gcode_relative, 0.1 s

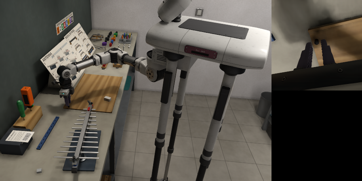R 740 226 42, 0 0 -100, 38 -93 0, 21. Base. Camera -182 1115 917, 38 -76 -53, -88 -47 4

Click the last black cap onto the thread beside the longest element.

G91 G1 X-0.1 Y1.1 Z-5.3
